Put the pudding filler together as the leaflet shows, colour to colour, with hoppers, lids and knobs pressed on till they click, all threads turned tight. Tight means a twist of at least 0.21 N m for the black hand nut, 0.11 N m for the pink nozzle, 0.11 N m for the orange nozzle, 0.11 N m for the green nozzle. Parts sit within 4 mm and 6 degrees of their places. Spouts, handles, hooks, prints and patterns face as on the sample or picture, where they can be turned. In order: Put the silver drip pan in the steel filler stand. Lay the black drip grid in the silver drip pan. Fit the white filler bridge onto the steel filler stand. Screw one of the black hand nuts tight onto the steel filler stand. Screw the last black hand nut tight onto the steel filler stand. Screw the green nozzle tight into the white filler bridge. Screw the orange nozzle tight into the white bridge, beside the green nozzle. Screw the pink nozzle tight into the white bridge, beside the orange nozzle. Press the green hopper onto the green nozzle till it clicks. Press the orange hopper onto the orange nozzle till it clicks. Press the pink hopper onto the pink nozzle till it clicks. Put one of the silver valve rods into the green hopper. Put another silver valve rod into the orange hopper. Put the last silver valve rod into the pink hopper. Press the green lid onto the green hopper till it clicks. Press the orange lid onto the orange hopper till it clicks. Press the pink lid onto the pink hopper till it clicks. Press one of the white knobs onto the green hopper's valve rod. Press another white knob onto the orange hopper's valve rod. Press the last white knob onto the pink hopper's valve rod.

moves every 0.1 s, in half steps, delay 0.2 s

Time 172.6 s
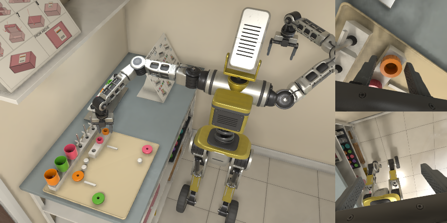C545 R654715573500600500594500466110e693674514 L417806511500600500600500505054e465724558

L500500500500500500460
L500500500500500500463
hold
hold
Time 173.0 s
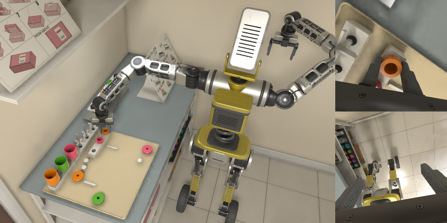C545 R654715573500600500594500466110e693674514 L417806511500600500600500505036e465724558

hold
L500488500
L500466500
L499438503500498500500
L500414506500494500500
L497412525500482500500
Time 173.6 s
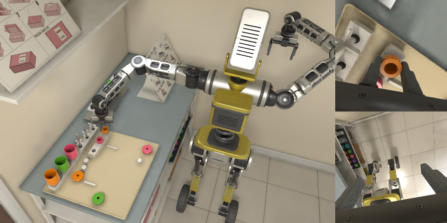C545 R654715573500600500594500466110e693674514 L417798511500600500600500506036e466723561

L492428555502460499500
L489448578502444499500
L485462586500438500500
L486470588500436500500
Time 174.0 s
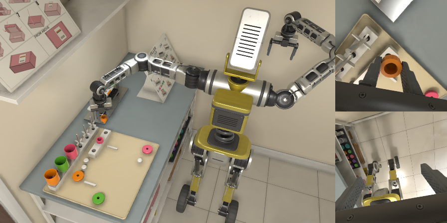C545 R654715573500600500594500466110e693674514 L416783519500600500596500526036e469723567

L486474588500436500500
L487476590500436500500
L487478590502434499500
L487482590502434499500
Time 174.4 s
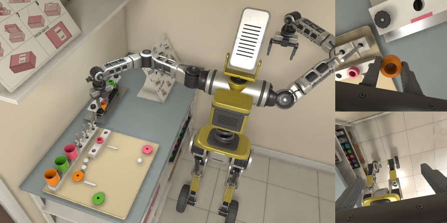C545 R654715573500600500594500466110e693674514 L413777539500600499574501568036e474724575

L488486591500436500500
L486488592500436500500
L486488592501434502500
L486492592501434502500
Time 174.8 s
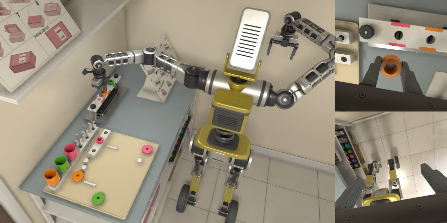C545 R654715573500600500594500466110e693674514 L410773559500600500533500594036e478723580

L487496590500436500500
L489508569502448499500
L492526538503470501500
L495528515501488502500
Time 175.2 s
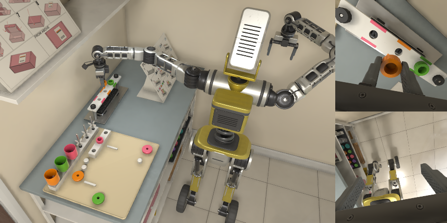C545 R654715573500600500594500466110e693674514 L407772578501600499487501599036e479723581

L500514504
hold
hold
hold
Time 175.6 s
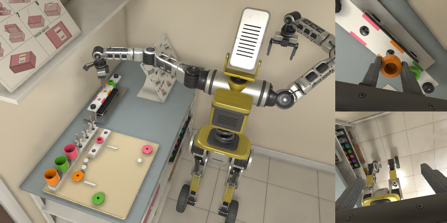C545 R654715573500600500594500466110e693674514 L406776582500600500478500598036e479724581

L500502500500492500500
L500504500500484500500
L500508500500474500500
L500510500500468500500
L501510497500466500500
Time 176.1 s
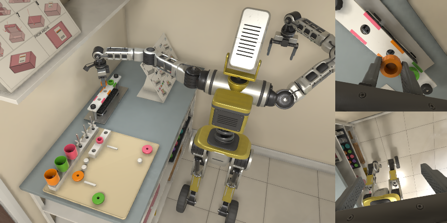C545 R654715573500600500594500466110e693674514 L406776582500600500472500596036e479724581

L501510497500466500500
L500512500500468500500
L500514500500474500500
L500522500500486500500
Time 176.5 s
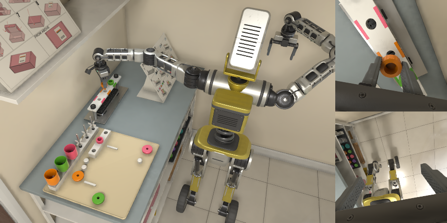C545 R654715573500600500594500466110e693674514 L407778582500600500449500586036e479725581

L500532500
L500532500500498500500
L500524500
L500512500
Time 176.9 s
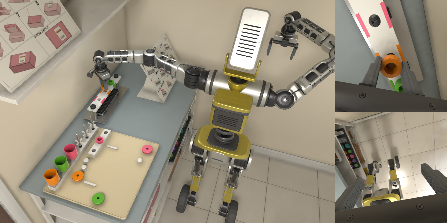C545 R654715573500600500594500466110e693674514 L407784582500600500439500579036e479726581

hold
hold
L500502500500544500500
L500502500500588500500
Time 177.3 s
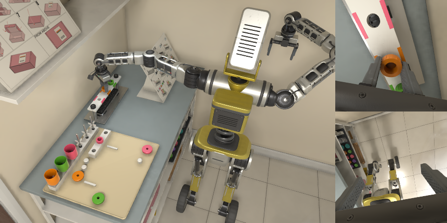C545 R654715573500600500594500466110e693674514 L407787582500600500438500579036e479728581

L500502500500602500500
L500502500500602500500
L500502500500604500500e503496501
L500502500500604500500
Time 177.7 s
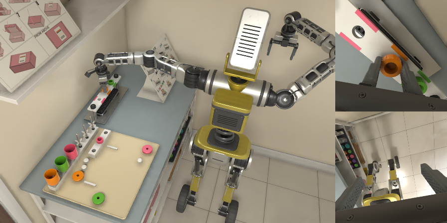C545 R654715573500600500594500466110e693674514 L407787582500600500494500600036e479728581

L500502500500602500500
L499502498500604500500
L499502498500604500500
L499502498500602500500
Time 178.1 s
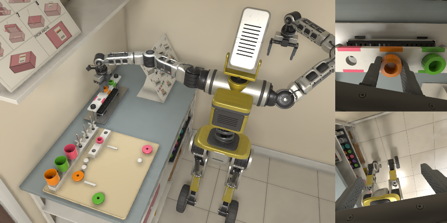C545 R654715573500600500594500466110e693674514 L407787582500600500566500575036e479728581

L499502498500602500500e496496500
L499502498500602500500
L499502498500602500500
L499502498499604498500
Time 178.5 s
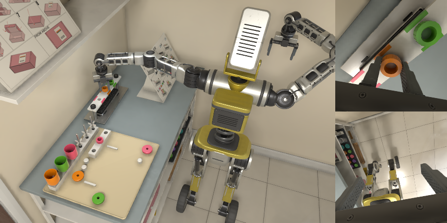C545 R654715573500600500594500466110e693674514 L407787582500600500599500517036e479728581

L499502498500604500500
L497502499500602500500
L497502499499602498500
L497502499500596500512e495494498
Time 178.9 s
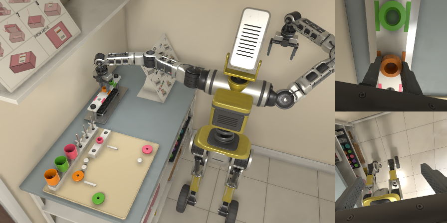C545 R654715573500600500594500466110e693674514 L407787582500600500576500436036e479729581

L497502499500562500500
L500502500499518498500
L502500499499460498500
L500500500500412500500
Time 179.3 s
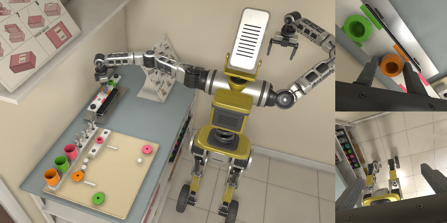C545 R654715573500600500594500466110e693674514 L407787582500600500532500405048e479728581

L500500500500392500500
L500500500500388500500
L500500500500388500500
L500500500500390500500
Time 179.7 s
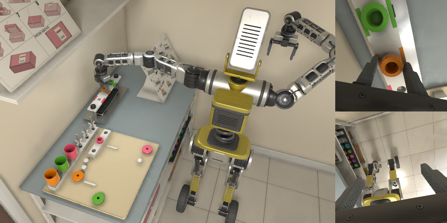C545 R654715573500600500594500466110e693674514 L407787582500600500581500442048e479729581

L500500500500390500500
L500500500500388500500
L501500502500388500500e501494502
L501500502500388500500
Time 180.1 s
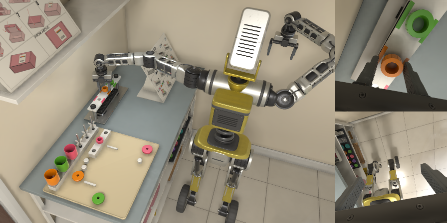C545 R654715573500600500594500466110e693674514 L407787582500600500599500511048e479729581

L500500500499390498500
L499500498500390500500
L499500498500388500500
L501500502500388500500
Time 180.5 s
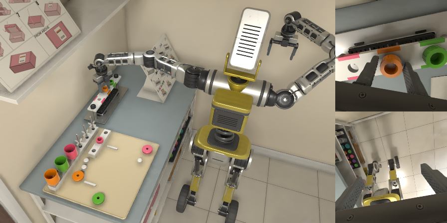C545 R654715573500600500594500466110e693674514 L407787582500600500558500581048e479728581

L500500500500388500500e503492501
L500500500500390500500
L500500500500390500500
L500500500500388500500
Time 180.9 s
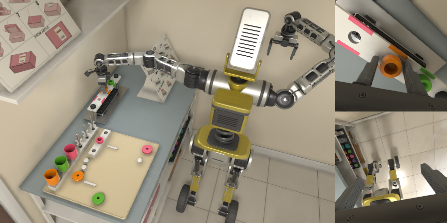C545 R654715573500600500594500466110e693674514 L407787582500600500468500595048e479727581

L500500500500388500500
L500500500500396500460
L500500500500434500460
L498500501500482500463
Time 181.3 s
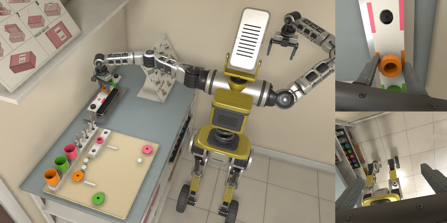C545 R654715573500600500594500466110e693674514 L407787582500600500409500541048e479728581

L498500501500540500500
L498500501501588502500e503494503
L498500501500608500500
L498500501500612500500
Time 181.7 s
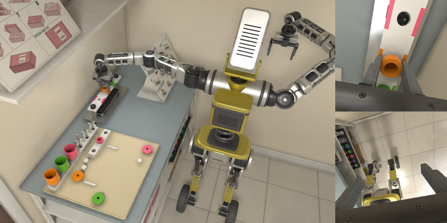C545 R654715573500600500594500466110e693674514 L407787582500600500406500534036e479728581

L498500501500612500500
L500500500500612500500
L500500500500612500500
L500500500500610500500e498494501
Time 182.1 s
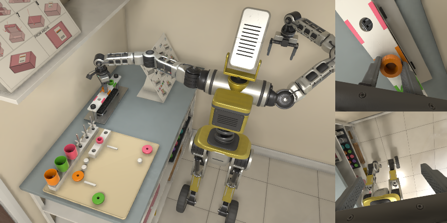C545 R654715573500600500594500466110e693674514 L407787582500600500472500596036e479728581

L500500500500610500500
L500500500500612500500
L500500500500612500500
L499500498500610500500
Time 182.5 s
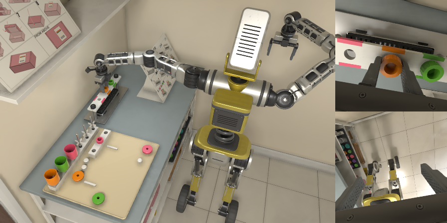C545 R654715573500600500594500466110e693674514 L407788582500600500543500590036e479728581

L499500498500610500500
L499500498500612500500
L499500498499612498500
L499500498499612498500e494496496
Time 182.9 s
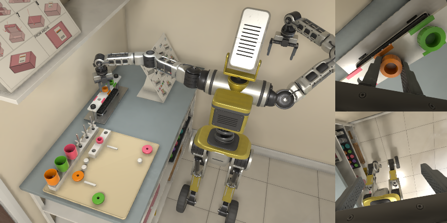C545 R654715573500600500594500466110e693674514 L407788582500600500598500519036e479729581

L499500498500610500500
L499500498499610498500
L497500499499612498500
L497500499500604500500
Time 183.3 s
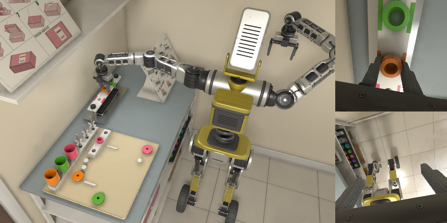C545 R654715573500600500594500466110e693674514 L407788582500600500580500439036e479729581

L497500499500564500500
L497500499500524500500
hold
hold
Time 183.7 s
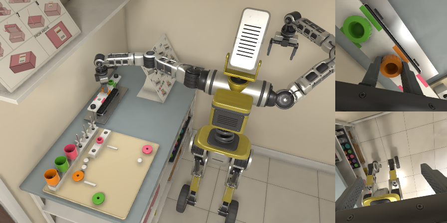C545 R654715573500600500594500466110e693674514 L407788582500600500531500405036e479730581

L500500500500500500500
hold
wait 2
L497500499500500500511
L497500499500494500500
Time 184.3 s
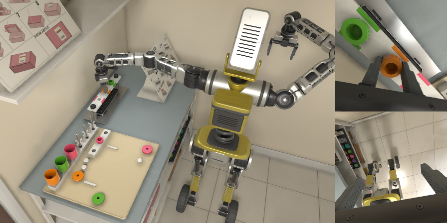C545 R654715573500600500594500466110e693674514 L407788582500600500530500404036e479730581

L500500500500454500500
L500500500500412500500
L500500500500394500500
L500500500499390498500
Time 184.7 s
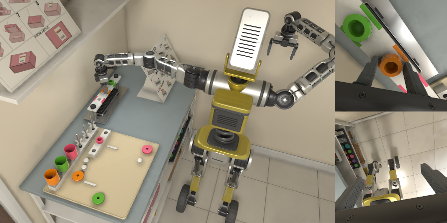C545 R654715573500600500594500466110e693674514 L407788582500600500551500414047e479730581

L500500500499388498500
L500500500498388501500
L500500500498388501500e501492502
L500500500500388500500
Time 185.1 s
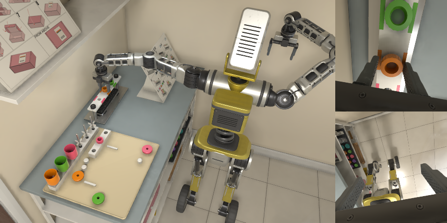C545 R654715573500600500594500466110e693674514 L407788582500600500595500470047e479730580

L500500500500390500500
L500500500500390500500
L501500502500388500500
L500500500500388500500
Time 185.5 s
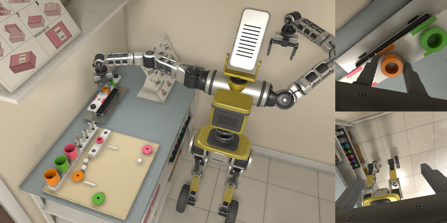C545 R654715573500600500594500466110e693674514 L407788581500600500586500550047e479729581

L500500500500390500500
L500500500500390500500e503492501
L500500500500388500500
L500500500500388500500
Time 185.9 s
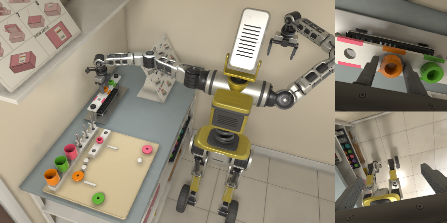C545 R654715573500600500594500466110e693674514 L407788582500600500510500599047e479728581

L500500500498388501500
L500500500500390500500
L500500500501390502500
L500500500500388500500
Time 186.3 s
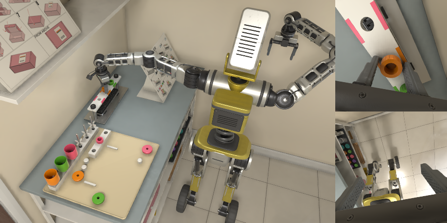C545 R654715573500600500594500466110e693674514 L407788582500600500441500580047e479728581

L501500502500388500500
L500500500500396500460e503492501
L500500500500434500460
L499500498500482500461
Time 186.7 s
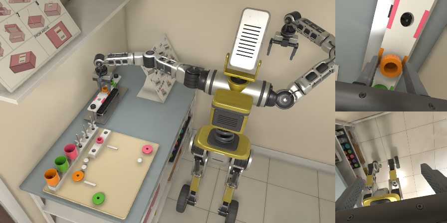C545 R654715573500600500594500466110e693674514 L407788582500600500400500510047e479729581

L497500499500540500500
L497500499500586500500
L497500499500606500500
L497500499500610500500
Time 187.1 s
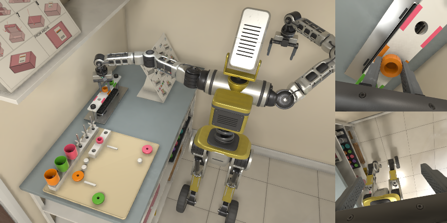C545 R654715573500600500594500466110e693674514 L407788582500600500400500502036e479728581

L497500499500610500500
L497500499500612500500e502498499
L497500499500612500500
L497500499500610500500
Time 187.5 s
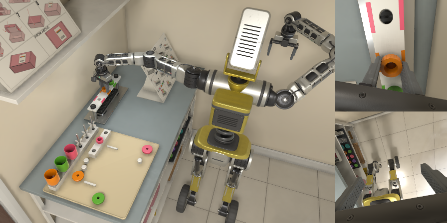C545 R654715573500600500594500466110e693674514 L407788582500600500433500574036e479729581

L497500499500610500500
L497500499500612500500
L497500499500612500500e502496499
L498500501500612500500
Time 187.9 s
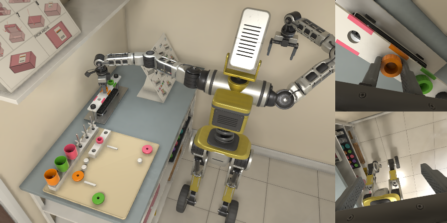C545 R654715573500600500594500466110e693674514 L407788582500600500509500600036e479729581

L498500501500610500500
L498500501500610500500
L497500499500612500500
L498500501500612500500
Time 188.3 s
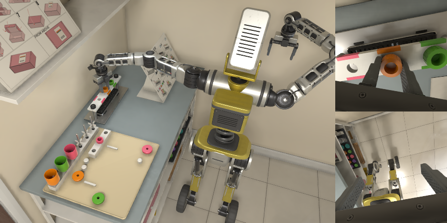C545 R654715573500600500594500466110e693674514 L407788582500600500573500569036e479729581

L498500501500610500500e500498500
L498500501502610499500
L498500501502612499500
L498500501500612500500
